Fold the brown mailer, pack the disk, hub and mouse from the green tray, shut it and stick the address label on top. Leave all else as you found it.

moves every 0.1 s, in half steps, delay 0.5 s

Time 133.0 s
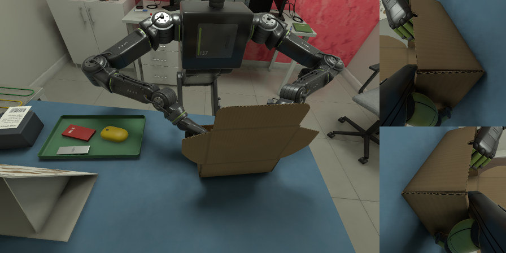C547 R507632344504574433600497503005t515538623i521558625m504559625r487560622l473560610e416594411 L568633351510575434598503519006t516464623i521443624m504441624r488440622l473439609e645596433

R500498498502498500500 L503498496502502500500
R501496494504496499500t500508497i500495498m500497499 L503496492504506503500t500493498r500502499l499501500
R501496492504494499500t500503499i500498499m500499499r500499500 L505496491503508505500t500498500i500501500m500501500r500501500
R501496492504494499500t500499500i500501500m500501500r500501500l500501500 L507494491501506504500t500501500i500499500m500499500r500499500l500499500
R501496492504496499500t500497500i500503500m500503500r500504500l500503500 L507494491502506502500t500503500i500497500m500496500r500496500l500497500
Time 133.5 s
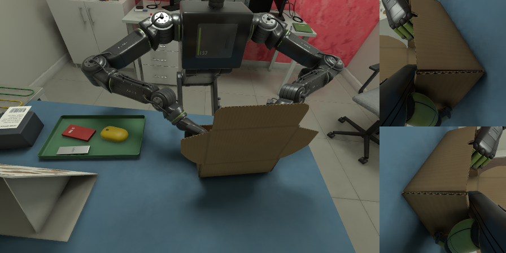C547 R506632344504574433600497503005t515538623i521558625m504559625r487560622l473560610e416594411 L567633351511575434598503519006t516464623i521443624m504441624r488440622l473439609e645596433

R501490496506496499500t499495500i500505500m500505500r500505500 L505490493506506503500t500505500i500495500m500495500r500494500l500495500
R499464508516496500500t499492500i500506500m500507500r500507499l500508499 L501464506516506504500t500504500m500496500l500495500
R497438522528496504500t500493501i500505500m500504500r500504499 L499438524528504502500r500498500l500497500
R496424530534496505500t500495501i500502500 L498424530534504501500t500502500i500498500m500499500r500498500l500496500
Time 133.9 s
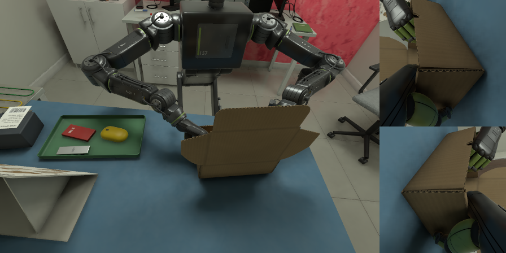C547 R506632343507576436600496506006t516538623i521559625m504559625r487560622l473560610e416592409 L567633349507577436599504515007t516464624i521443625m504441625r487440622l472440609e645594432

R491426533536500503500t500495500i500503500m500502500r500502500l500504500 L497426532532502505500t500503500i500497500m500498500
R462440527540524500500t500496500 L506434529521488511500i500497501
R428456522545550494500t500495500i500505500m500505500r500505500l500505500 L514444526508474515500t499503501i500497501m500498501l500499500
R412462520546564492500e460468539 L518448527502466516500
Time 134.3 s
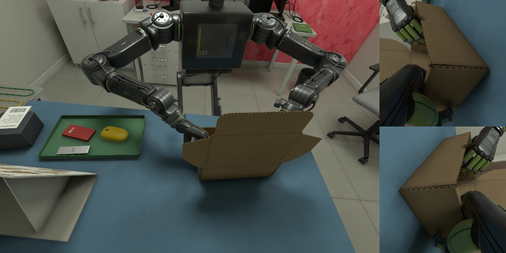C547 R506628343508582443600495508019t515531624i521565625m504566625r487566622l473566609e417588407 L568628350503582443599505511016t516469624i521438625m504436625r487434622l473434609e645589430

R408466519546564492500t500494500i500505500m500505500r500505500l499505500e457470546 L518448527502466516500t500502501i500498500m500498501r500499500l500499500
R404476521535560495500t500496500 L521448523501466518500t500501500
R398488520521554497500t500494500i500505500m500505500r500505500l500505500 L522448517501466518500t500501500r500499500l500499500
R394498523510548497500 L520448513501466518500t500501500i500499500l500499500
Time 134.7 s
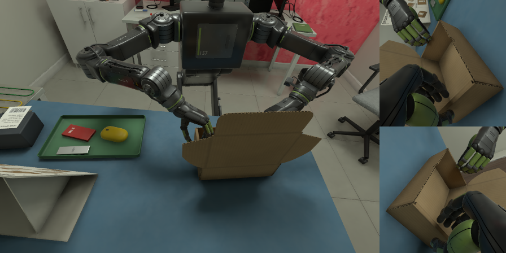C547 R500615350504595469600495496028t515525624i521568625m504568625r487569621l473571609e414581409 L569614356500591459598508517022t516471624i521435625m504434625r487433622l473431609e646583431

R389504525504544499500t500495500i500505500m500505500r500505500l500505500 L521446509500466516500t500502500i500499500m500499500r500499499l500498500
R389506525500544500500t500496500i500504500 L521446505502466516500l500499500
R389506525500544502500t500495500i500505500m500505500r500505500l500505500 L522444501501466518500i500499500m500498500r500498500l500499500
R389506525500542502500t500496500i500504500 L524446499501466518500e508480513
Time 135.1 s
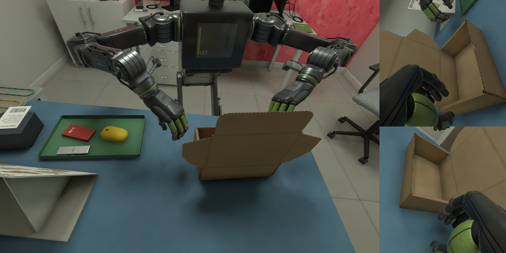C547 R480609356502600496586497450039t515520624i521574625m504574625r487574621l472577609e404576422 L573603362498592460589520542026t515474625i521433626m504432626r487432622l473430609e652579439

R389506525500542502500t500495500i500505500m500505500r500505500l500504500 L524444499499466518500t500501500i500499500l500499500
R389506525500544500500t500496500m500504500l500502500 L524444499500466516500i500499500
R389506525500544500500t500495500i500505500m500505500r500505500l500503500 L524444499502466516500t500501500i500499500r500499500l500499500
R389508525502544502500t500496500m500504500l501501500e495494566 L523444497501464518500i500499500
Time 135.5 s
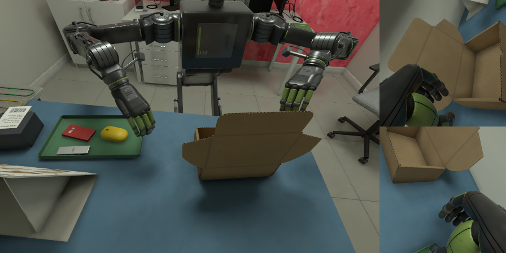C547 R458610360502600498567497426049t515515624i521579625m504579625r487579621l472582609e396574437 L577593363497592460574529561028t515475625i521432626m504432626r487431621l473429609e653577443

R390508523502544502500t500495500i500505500m500504500r500505500l500502500 L523446497501466518500t500501500i500499500m501499500r500499500l500498500
R390506523500544500500t500496500i500504500m500504500r500504500l500503499 L525446497500466516500r500499500
R394512523500544500500t500495500i500505500m500505500r500505500l499505498 L523450497500468514500
R419542517500548502500t500496500i500504500m500504500r500504500l500505498 L514468500501480510500
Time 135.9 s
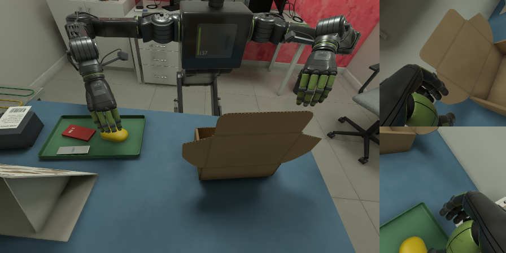C547 R434611366502600497539497408060t515510624i521584625m504584625r487585621l472587609e392572456 L582581363495591459552537577030t515476625i521431626m503430626r487430622l473428609e654573445

R450566509500550502500 L506488501
R479548505500532502500
R496516501 L502500498
hold
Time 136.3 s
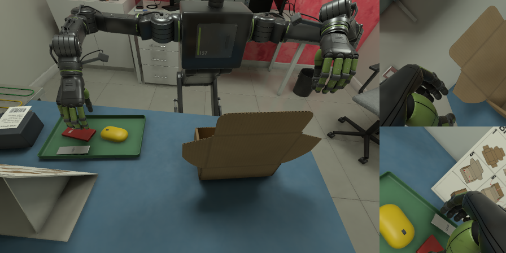C547 R406614372501600497502497400072t515504624i521590625m504590625r487591622l473590609e392569472 L588568362494591458521542588032t515477624i521429626m504429626r487428622l473426609e653568442

hold
hold
hold
L504500501
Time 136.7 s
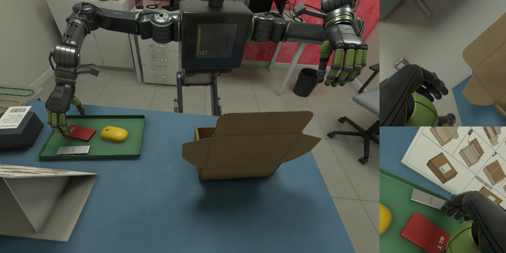C547 R396624374500600497474497403078t515500624i521594625m504593625r487594622l473594607e393568473 L589565362493591458514542589033t515477624i521429626m504429626r487428622l473426609e653568442

L506502501
hold
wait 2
R502522498
R504544499
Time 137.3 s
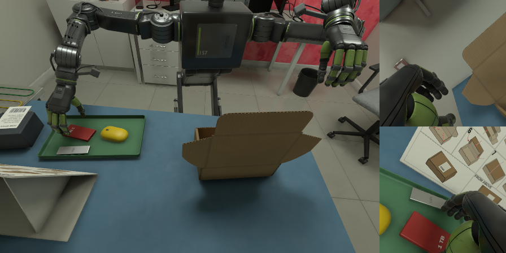C547 R396624374499600497475497403078t515500624i521594625m504593625r487594622l473594607e393568473 L589565362493591458515542589033t515477624i521429626m504429626r487428622l473426609e653568442

R504552499
R502548500
R502530502
L502498500
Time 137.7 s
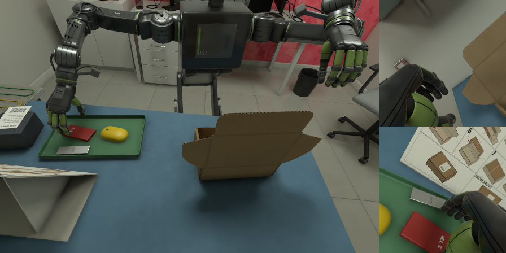C547 R396626373499600497475497403078t515500624i521594625m504593625r487594622l473594607e392568473 L589565362493591458515542589033t515477624i521429626m504429626r487428622l473426609e653568442

Rt501500500
R500502500t501506500i500494500m500495500r501495500l500495502
hold
R500502500500500500500i500494500m500495500r500495500l500495501
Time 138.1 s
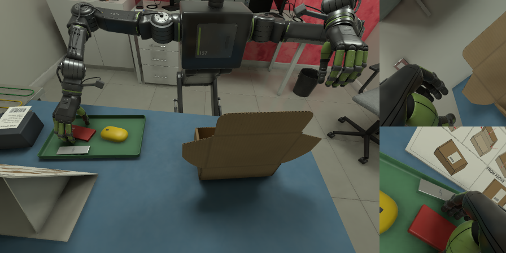C547 R396635373499600497475497403078t514500624i521594625m504593625r487594622l473594607e392569471 L589565362493591458515542589033t515477624i521429626m504429626r487428622l473426609e653568442

Rt501507500i500494500m500495500r500495500l500495500
Rt501507500i500494500m500495500r500495500l499496500
Rt500507500i500495500m500495500r500495500l499495500
Rt500507500i500495500m500495500r500495500l500494500
Rt500508501i500495500m500495500r500495500
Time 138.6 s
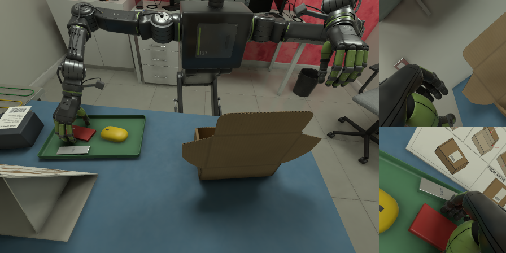C547 R396635373499600498475497403072t514501624i521588625m504589625r488590622l473590609e392569470 L589565362493591458515542589033t515477624i521429626m504429626r487428622l473426609e653568442

Ri500495500m500495500r500495500l500495500
Ri500495500m500495500r500495500l500494500
Ri500495500m500495500r500495500
Ri500495500m500495500r500495500l500495500
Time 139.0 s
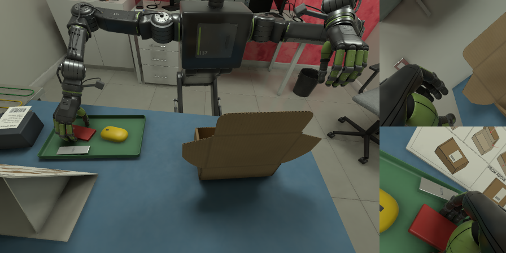C547 R396635373499600498475498403063t515505624i521582625m504583625r488584622l472583609e392569470 L589565362493591458515542589033t515477624i521429626m504429626r487428622l473426609e653568442

Rt501502500i500499500m500501500r500494500l500498500
Rt501506500i500499500m500501500r500499500
Rt501512499i500497499m500499499r500499500
Rt501514499i500495499m500497499r500498499
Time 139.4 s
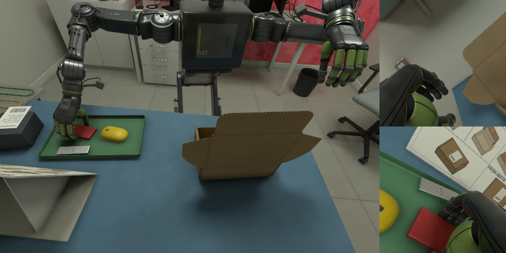C547 R397635373500600498475498403055t514507624i521576625m504577625r488577622l473576609e392569470 L589565362493591458515542589033t515477624i521429626m504429626r487428622l473426609e653568442

hold
Rt501515499i500493499m500496500l500498500
hold
hold
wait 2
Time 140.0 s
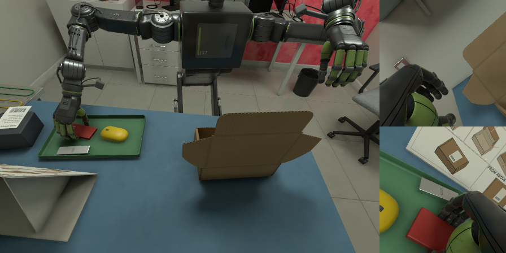C547 R396635373499600498475498403053t515507624i521575625m504576625r488575622l473573609e392569470 L589565362493591458515542589033t515477624i521429626m504429626r487428622l473426609e653568442

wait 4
R500500498
R500494498
R500484498
R502460500
R502442500t499514499
R502456500
R502482500
Re499506504
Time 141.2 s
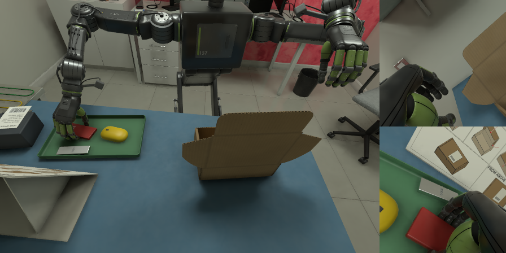C547 R396634373499600498475498403052t515508624i521574625m504575625r487575621l473571609e392569470 L589565362493591458515542589033t515477624i521429626m504429626r487428622l473426609e653568442

hold
hold
R538472491500488500500
R577448483500474500500
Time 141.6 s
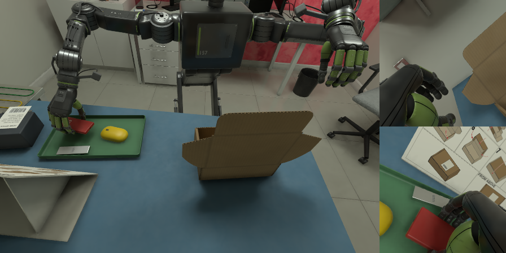C547 R396626373499600497475497403052t515508624i521574625m504575625r487575621l473571609e392568472 L589565362493591458515542589033t515477624i521429626m504429626r487428622l473426609e653568442

R605452475500464500500
R619468473500458500500
R623476471500456500500
R623478471500456500500
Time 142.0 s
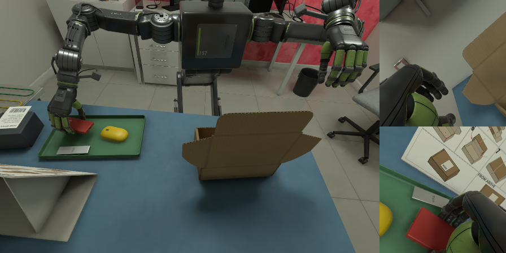C547 R399625372500600497478497402052t515508624i521574625m504575625r487575621l473571609e392569471 L589565362493591458515542589033t515477624i521429626m504429626r487428622l473426609e653568442

R623476471500456498500
R625476471500456498500
R623476473500458500500e520512406
R623476473500458500500e528506401
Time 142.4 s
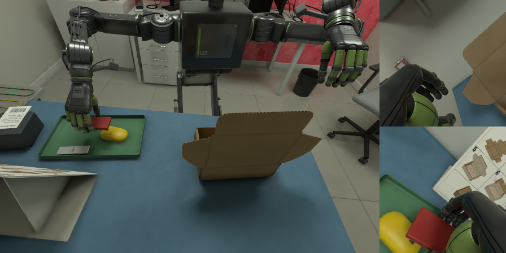C547 R424617366500600497508497400052t515508624i521574625m504575625r487575621l473571609e392571461 L589565362493591458515542589033t515477624i521429626m504429626r487428622l473426609e653568442

R623478473500456500500e536504400
R625478473500456498500
R624480479498456498500
R625486486498456500500
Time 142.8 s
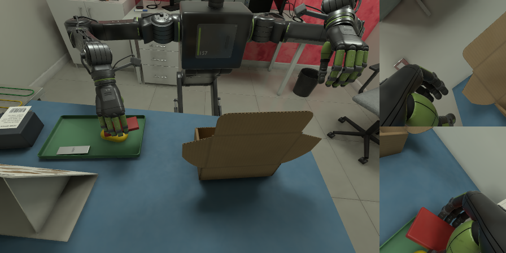C547 R447613360501600498536498407052t515508624i521574625m504575625r487575621l473571609e394574447 L589565362493591458515542589033t515477624i521429626m504429626r487428622l473426609e653568442

R626492494498456500500
R627494500498456498500e574498420
R627498502500458498500
R627498502500458500500
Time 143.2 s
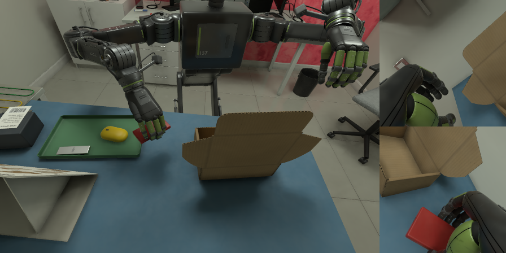C547 R478608354502600499568498427052t515508624i521574625m504575625r487575621l473571609e405576420 L589565361493591458515542589033t515477624i521429626m504429626r487428622l473426609e653568442

R627498502498456500500
R625496502498456498500
R623498501500456498500t498514499m500496498
R619504501500458498500e619500460
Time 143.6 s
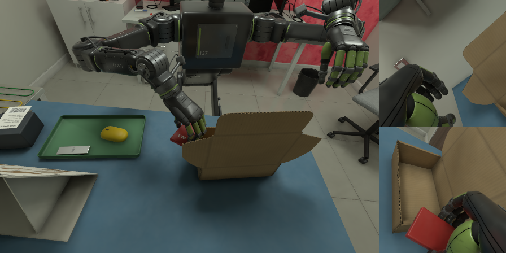C547 R502607352502600499586498450052t515508624i521574625m504575625r487575621l473571609e417576406 L590565361493591458515542590033t515477624i521429626m504429626r487428622l473426609e653568442

R597538502498468500500
R565574499498478500500
R529606498498488498500
R505612497
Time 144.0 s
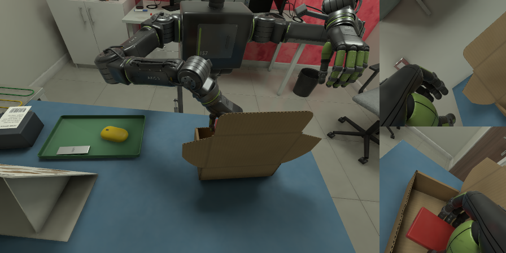C547 R534607352502600500599498485052t515508624i521574625m504575625r487575621l473571609e446578389 L590565361493591458515542589033t515477624i521429626m504429626r487428622l473426609e653568442

R496586499t500514499m500496499r501498500
R498548502e499518504
R499518504e500506502
Re500502500
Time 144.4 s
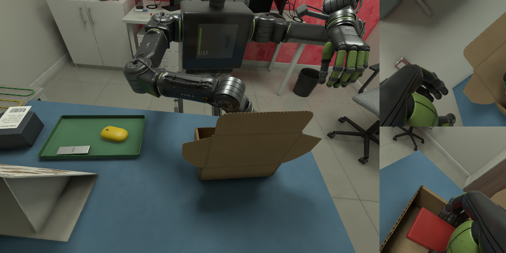C547 R550622351502600501600498504052t514508624i521574625m504575625r487575621l473571609e462585386 L590565362493591458514542589033t515477624i521429626m504429626r487428622l473426609e653568442

R498498502
Rt501514499r500498500
Rt501511500i499495499m500497499
Rt500503500i500498500m500499500r500499500
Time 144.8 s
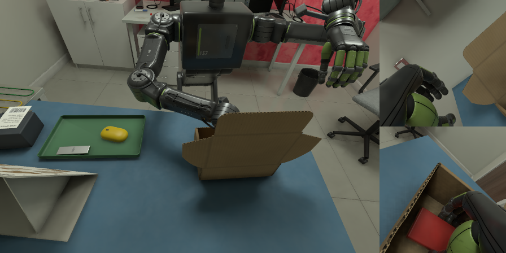C547 R550636351503600500600498504052t514508624i521574625m504575625r488575622l473571609e462591387 L590565362493591458515542589033t515477624i521429626m504429626r487428622l473426609e653568442

Rt500499500i500501500m500501500r500501500l500501500
Rt499497500i500503500m500503500r500504500l500504500
Rt499495500i500505500m500505500r500506500l500506500
Rt500489500i500517500m500515500r500515500l500518499
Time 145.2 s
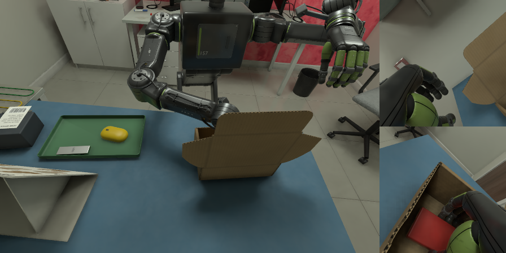C547 R550636351502600500600498504052t514508624i521574625m504575625r488576622l473571609e462591387 L590565362493591458515542589033t515477624i521429626m504429626r487428622l473426609e653568442

Rt501491500i500514500
Rt501499500m500509500l500511499
Rt501504500m500504500
Rt501505501i500499500m500501500l500503499
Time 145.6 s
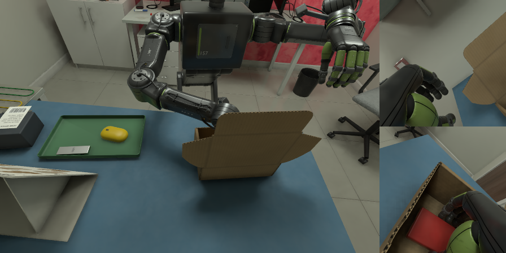C547 R550636351502600500600498504058t514505624i521577625m504578625r488579622l473575609e462591387 L590565362493591458515542589033t515477624i521429626m504429626r487428622l473426609e653568442

R498492502t501508501i500496500m500499500
R498470502t500508501m500498500
R498440502t500507500i500496500m500497500
R498406502t500497499i500503500m500501500l500498501
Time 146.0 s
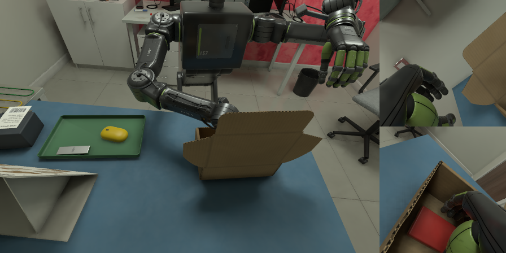C547 R550636351503600500600497504077t515499624i521591625m504591625r488592622l473591608e462591387 L590565361493591458515542589033t515477624i521429626m504429626r487428622l473426609e653568442

R492388501500502500500t500496499i500503500m500501500r500499500l500497502
R459404502500508500500e466446499
R421434505500516500500t500499500m500499500l499500500
R390466505502522500500i500499500
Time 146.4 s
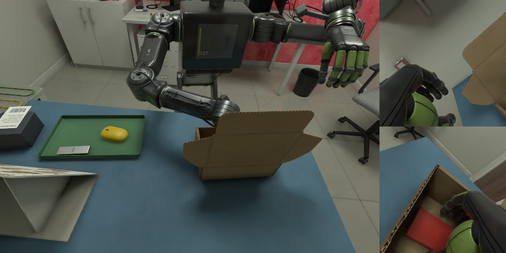C547 R550631351503600500600497504067t515507625i521588625m504590625r488592622l473593607e461590387 L590565361493591458515542589033t515477624i521429626m504429626r487428622l473426609e653568442

R380488507502524500500t500502500r500498500l499502499
R376498507500524500500t500501500
R378498507500524500500t500502500i500499500l500501500
R378496507502524500500t500501500i500499500m500499500e404498561
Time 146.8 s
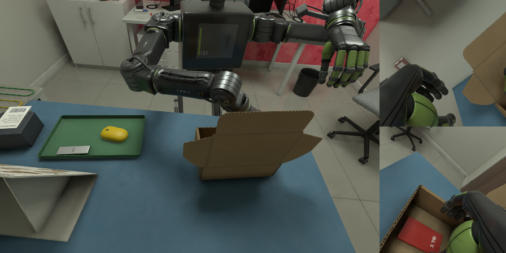C547 R544611351503600499600497500071t515504624i521590625m504590625r488591622l473590609e458580386 L590565362493591458514542589033t515477624i521429626m504429626r487428622l473426609e653568442

R376496507502524500500r499499500e409492568
R378498507502524502500t500501500i500499500m500498500
R378500507502526502500t500501500m500499500r500498500l500499500
R378500503500530500500t500506500i500497500m500499500
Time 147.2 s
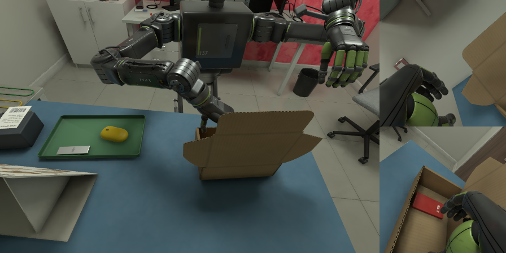C547 R515608353503600499598497479070t515505624i521589625m504589625r488589622l473588609e430579396 L590565361493591458515542589033t515477624i521429626m504429626r487428622l473426609e653568442

R377504501500534500500t500501500i500499500
R379506501500538500500t500505500i500497500m500498500
R379508499502540502500t499500500i500499500m500500501r500499500l500499500
R381508499502540502500t500499500m500498500
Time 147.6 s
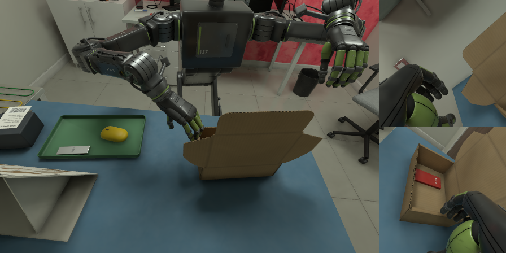C547 R491608354502600499593497463067t515506624i521588625m504588625r487588622l473590609e415578408 L590565362493591458515542589033t515477624i521429626m504429626r487428622l473426609e653567443

R381506499500540500500t500499500i500499500m500498500r500498500
R379508499500538500500
R377508499500538502500t500501500m500499500l500499500
R379508499500540502500m500499500
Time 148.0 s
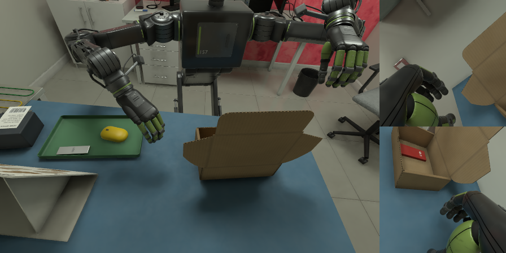C547 R461610354502600498577497437061t515510624i521585625m504587625r488587622l473588609e400577429 L589565362493591458515542589033t515477624i521429626m504429626r487428622l473426609e653567443

R379508499500540502500i500499500r500499500l500499500
R381506499500540502500t500505500i500497500m500499500
R385512500500540500500t500501500i500499500r500498500l499499500
R409542499500544500500t500505500i500497500m500498500e497504520
